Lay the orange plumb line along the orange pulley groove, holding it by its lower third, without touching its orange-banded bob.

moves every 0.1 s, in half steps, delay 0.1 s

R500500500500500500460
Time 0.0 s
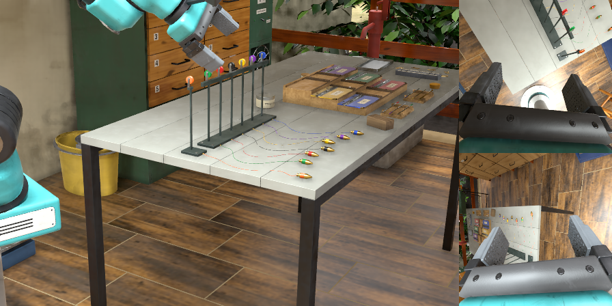C520 R499569586573566518473553419094 L437567728553583519534499406094

R506506511498502500460 L498500502
R514518530494504503460 L497500505
R521532549493506505460 L494500511
R529544566489508506465 L489500518
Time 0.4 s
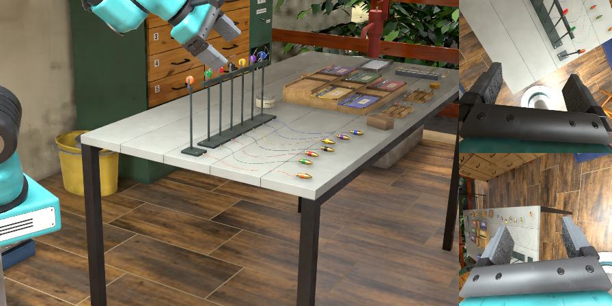C520 R501573592572568514469549419066 L437567729553583519534499406094

R533554577487510507500 L486500525
R534560583487512508500 L483500530
R532562585487512508500 L480500534
R530562584485512507500 L478500537
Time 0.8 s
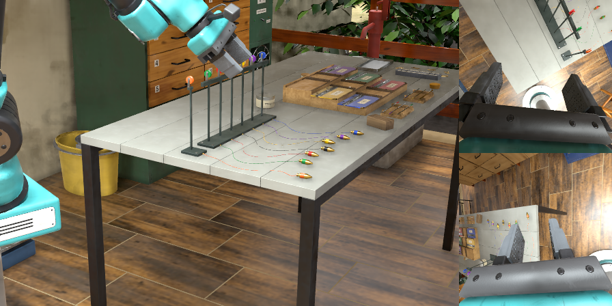C520 R508585609569573501460539417040 L433567735553582519534499406094

R530564582485512507500 L475500539
R529566580487512508500 L473500542
R529568578487510508500 L474500544
R529570576485510507500 L474500546
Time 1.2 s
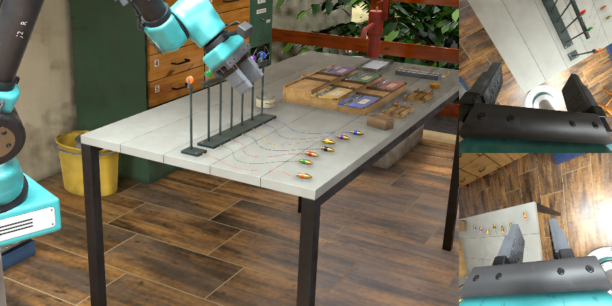C520 R515600627564576487451528417040 L427567744553582519534499406094

R530572574485512507500 L472500546
R532576573487512508500 L472500546
R531578569487512508500 L473500542
R533578565485512507500 L475500539
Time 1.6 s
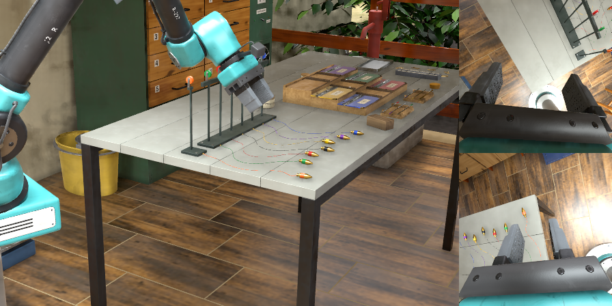C520 R522616642557578474442516420040 L421567754553583518534499406094

R534582563485510507500 L477498539
R537584554487510507500 L480500534
R537584548487510507500 L483500530
R536578540489510506500 L486500525
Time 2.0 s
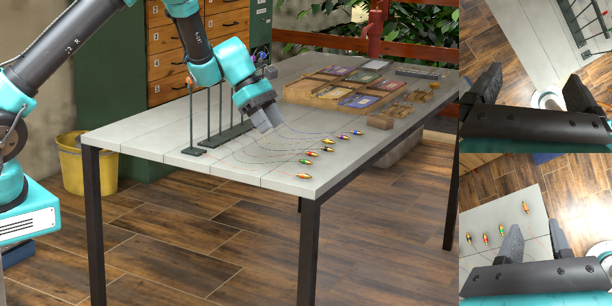C520 R530634654550577461435504424040 L417567761553582519534499406094

R532564529493506505500 L489500518502498500500
R523548516 L492502512
R516530509
R507512503500500498500
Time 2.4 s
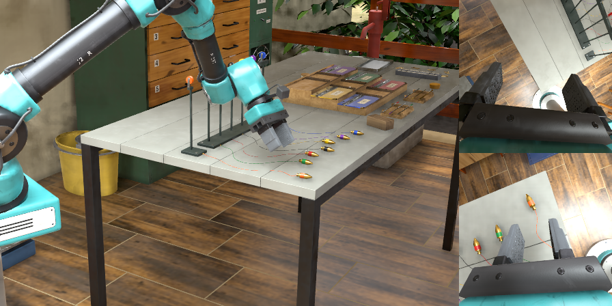C520 R535645659547577457433500426040 L415567764553582520535500406094

hold
R500500500
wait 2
R508516488500500500480
R518532478
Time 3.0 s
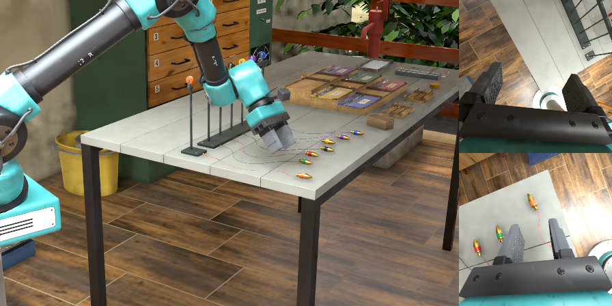C520 R536645659548576457433500426040 L415567764553582520535500406094

R525544473
R525544473
R521540480
R510532490
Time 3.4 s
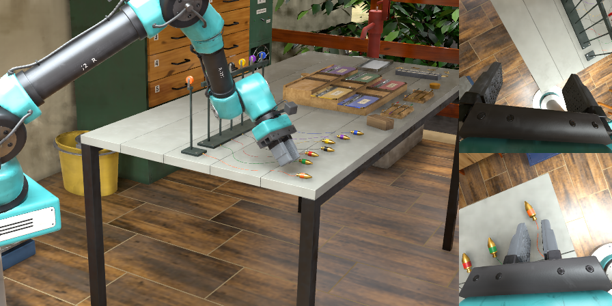C520 R541655653548576457433500426020 L415567764553582520535500406094

R504522497
R500518498
R500512500
hold
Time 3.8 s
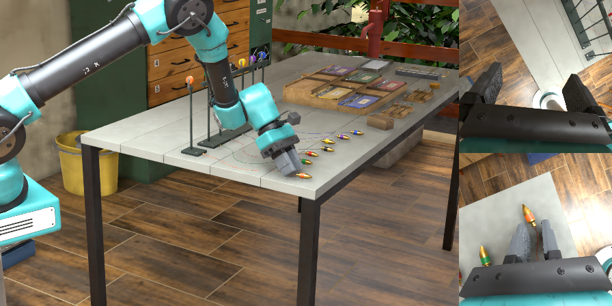C520 R542658652548576456433500426021 L415567764553582520535500406094

hold
R500508498500500502479
R500506498
hold
R498504498500500500500
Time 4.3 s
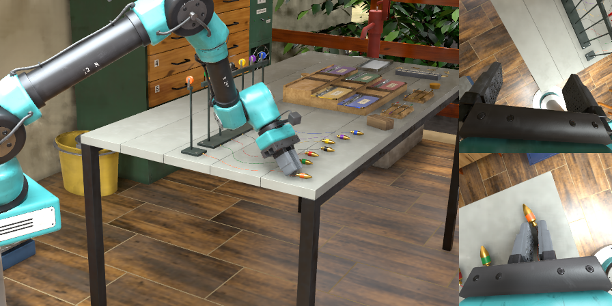C520 R542658652548577457433500426003 L415567764553582520535500406094

R500504498 L500500500
R500502498
R500488498500500498500
R500472498501502496500
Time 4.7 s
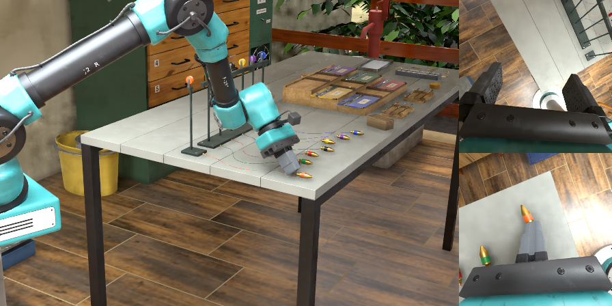C520 R541657652548576457433500426000 L415567764553582520535500406094

R498460500511510492500
R494460501519520490500
R490462500521526490500
R488464500521528490500
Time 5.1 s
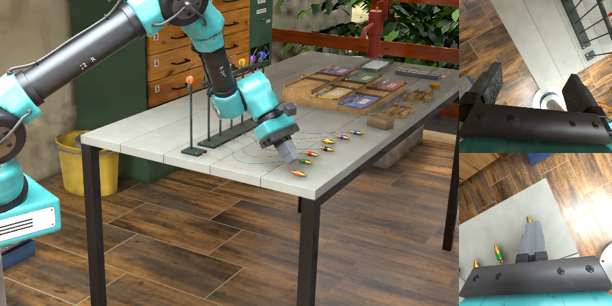C520 R540649652548578459424513436000 L415567764553582520535500406094

R486466503522528490500
R486466503522530490500
R486466503522530490500
R487466505521528490500
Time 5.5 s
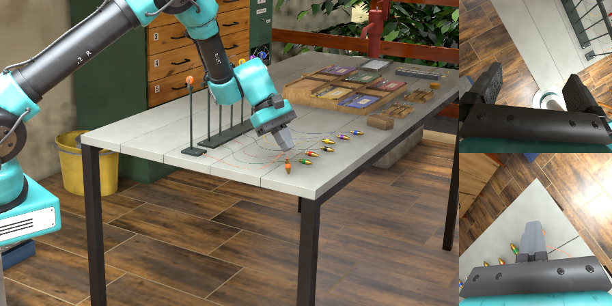C520 R537642653546581462414528457000 L415567764553582520535500406094

R485468505521528490500
R485468505523528492500
R485468505523528492500
R483468507521530492500
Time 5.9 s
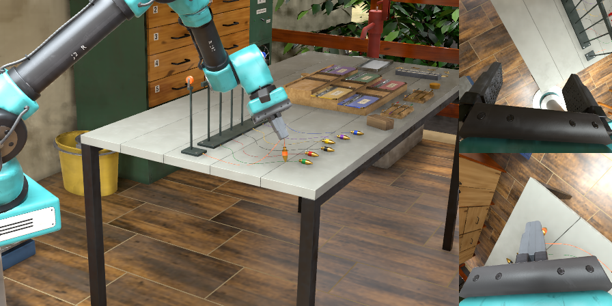C520 R534635654544583467410540482000 L415567764553582520535500406094

R481470508521530492500
R481470508521528492500
R479470510521528494500
R480470512523528494500
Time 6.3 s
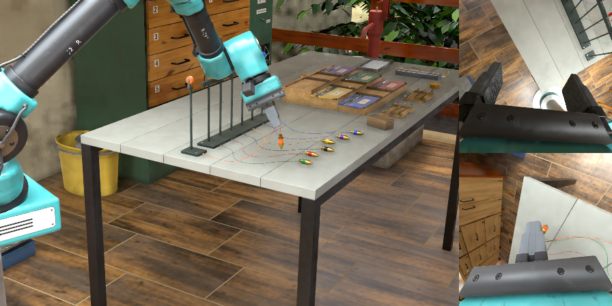C520 R530628655542586471411546508000 L415567764553582520535500406094

R478470512523530494500
R478472512521530494500
R476472515521528494500
R476472515522528496500
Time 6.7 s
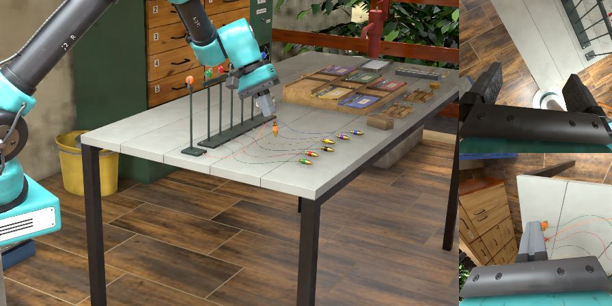C520 R525622658540588476419546535000 L415567764553582520535500406094

R476472515522530496500
R477474517522530496500
R475474517522530498500
R475474517522530498500
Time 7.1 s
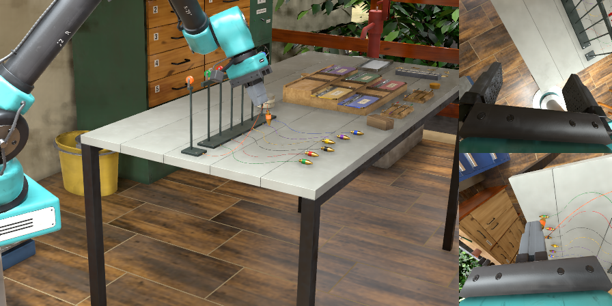C520 R519616662538591482431541560000 L415567764553582520535500406094

R473474519522530498500
R471474520522530498500
R471474520522530500500
R472476522522528500500
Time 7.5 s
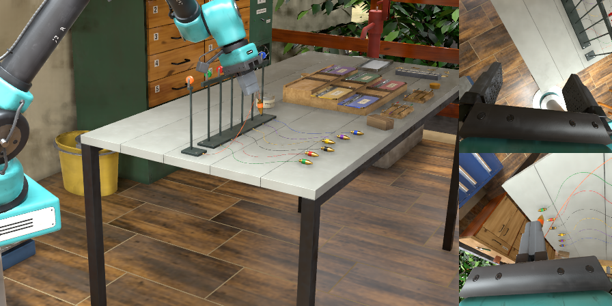C520 R513610666536593489448530580000 L415567764553582520535500406094

R473476521520528500500
R472478524520530500500
R470478524521530502500
R470478524521530504500
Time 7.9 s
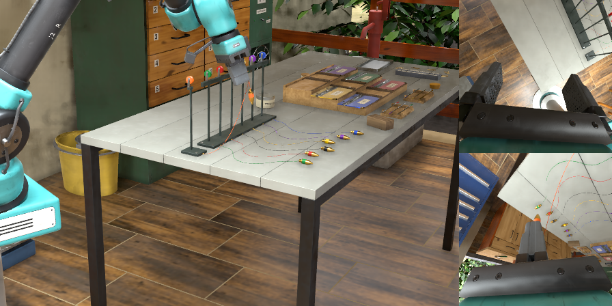C520 R508606670535594495465518592000 L415567764553582520535500406094

R470478524521530504500
R468480524521530504500
R466480525521530504500
R468482526522530506500
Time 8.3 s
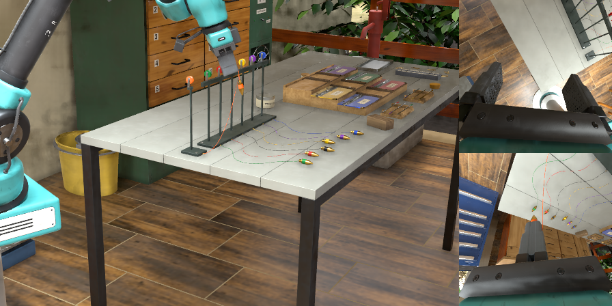C520 R500601676532595504489500599000 L415567764553582520535500406094

R466482527520530507500
R468484526520530507500
R466484527520532508500
R468484526518532511500
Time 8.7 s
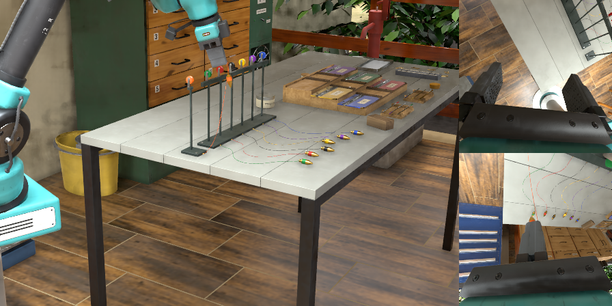C520 R493597682528595511513485598000 L415567764553582520535500406094

R468484526518530509500
R466484527518530509500
R466484527518530511500
R468486526516530511500
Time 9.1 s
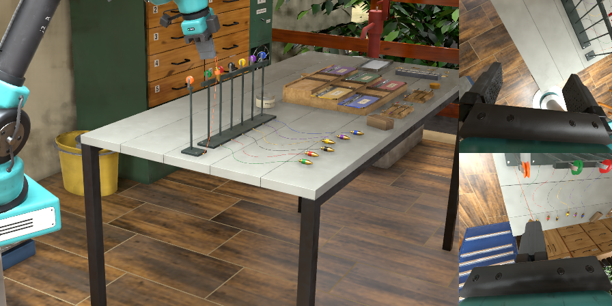C520 R486594688525595518537474589000 L415567764553582520535500406094

R472488524516528511500
R472488524514526512500
R472488522510516508500
R469488520507506505500
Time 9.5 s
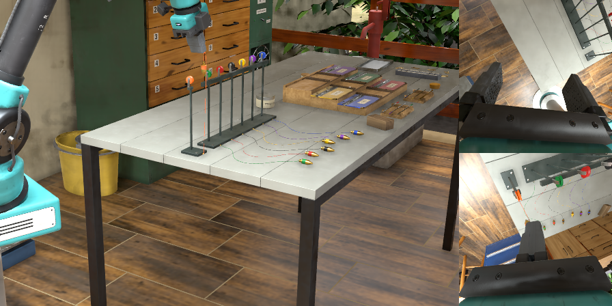C520 R479591693521595523554469578000 L415567764553582520535500406094

R480492512
hold
R500498500500500500500
hold
